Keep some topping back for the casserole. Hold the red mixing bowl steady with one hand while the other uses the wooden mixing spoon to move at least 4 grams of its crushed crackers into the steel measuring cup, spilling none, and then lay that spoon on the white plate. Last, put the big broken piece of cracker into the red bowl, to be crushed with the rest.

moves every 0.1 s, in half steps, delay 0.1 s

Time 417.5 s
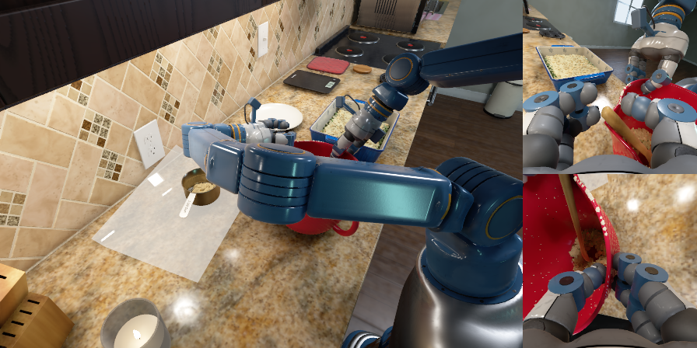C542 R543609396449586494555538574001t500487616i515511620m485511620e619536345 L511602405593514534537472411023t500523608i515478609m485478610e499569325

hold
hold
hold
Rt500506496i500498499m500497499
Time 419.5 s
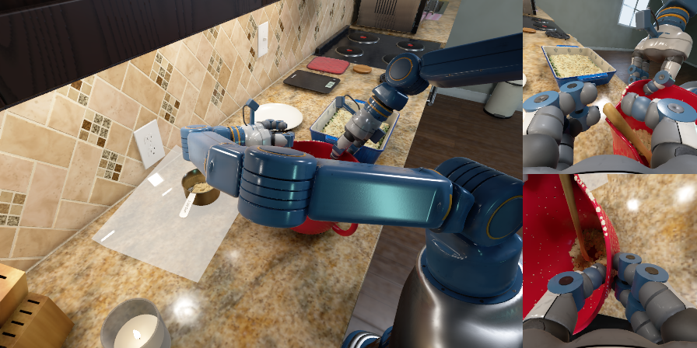C542 R543609396449586494555538574001t500487616i515511620m485511620e619536345 L511602405592513536538471412023t500523608i515478609m485478610e499569324

hold
hold
hold
hold
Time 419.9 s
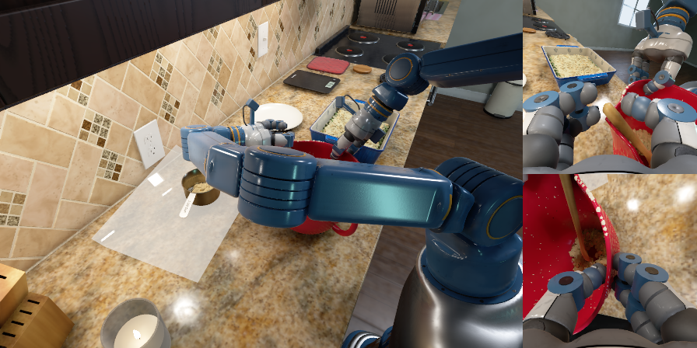C542 R543609396449586494555538574001t500487616i515511620m485511620e619536345 L511602405592513536538471412023t500523608i515478609m485478610e499569324

hold
hold
hold
hold
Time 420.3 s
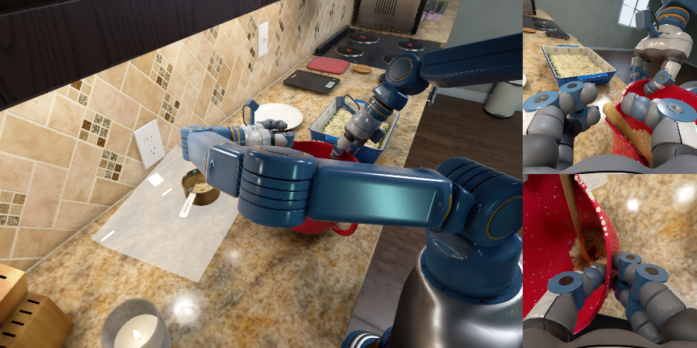C542 R543609396449586494555538574001t500487616i515511620m485511620e619536345 L511602405592513536538471412023t500523608i515478609m485478610e499569324

hold
hold
hold
hold
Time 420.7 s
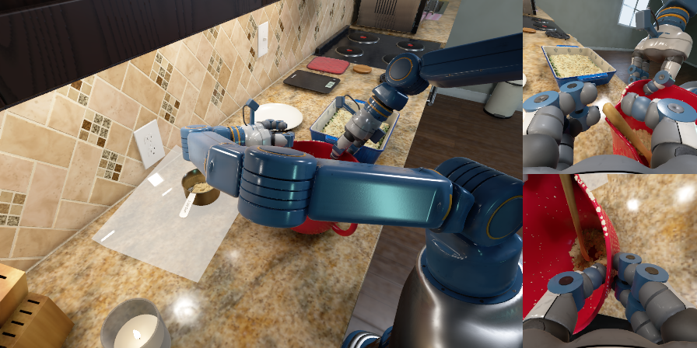C542 R543609396449586494555538574001t500487616i515511620m485511620e619536345 L511602405592513536538471412023t500523608i515478609m485478610e499569324

hold
hold
hold
hold
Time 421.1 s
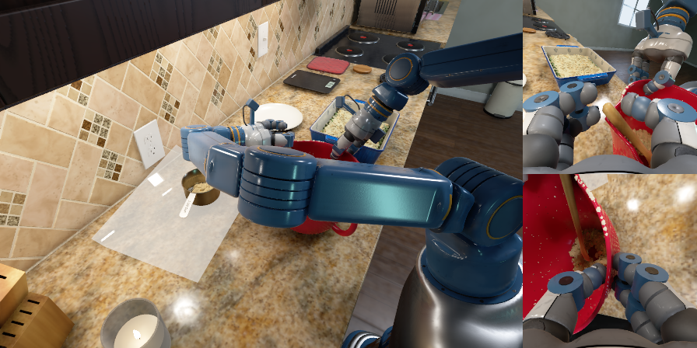C542 R543609396449586494555538574001t500487616i515511620m485511620e619536345 L511602405592513536538471412023t500523608i515478609m485478610e499569324

hold
hold
L499500498
L499500496
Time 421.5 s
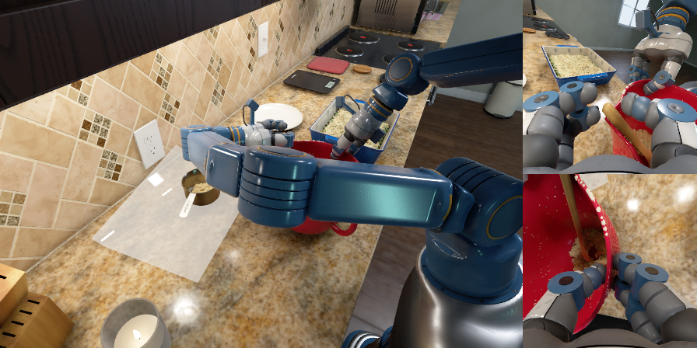C542 R543609396449586494555538574001t500487616i515511620m485511620e619536345 L511602405592513536538471412023t500523608i515478609m485478610e499569324

Rt500506497i499497498m501497498
hold
L500498500
hold
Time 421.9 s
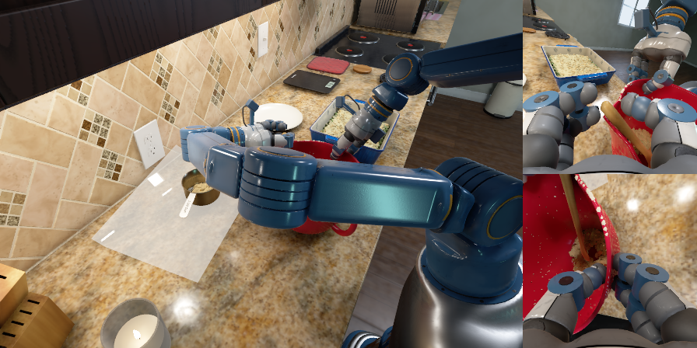C542 R543609396449586494555538574001t500487616i515511620m485511620e619536345 L511602405592513536539471412023t500523608i515478609m485478610e500569324

hold
L500500500
hold
hold
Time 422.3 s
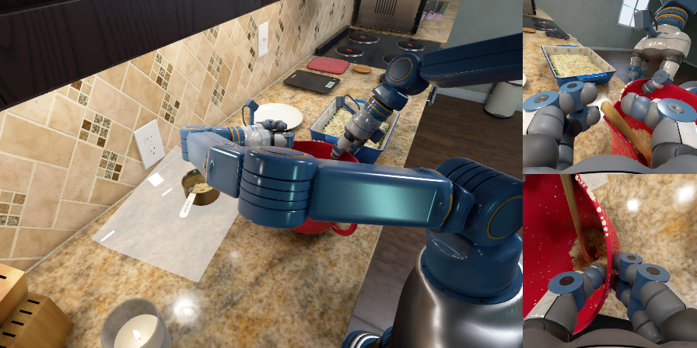C542 R543609396449586494555538574001t500488616i515511620m485512620e619536345 L510602405592513536539471413023t500523608i515478609m485478610e500569324

hold
hold
hold
hold
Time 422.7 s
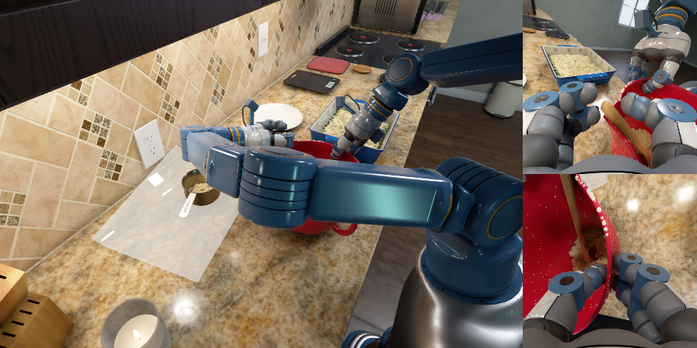C542 R543609396449586494555538574001t500488616i515512620m485512620e619536345 L510602405592513536539471413023t500523608i515478609m485478610e500569324

hold
Lt500499500i500502500m500502500
L501500502t500495500i500505500m500505500
Lm500505500
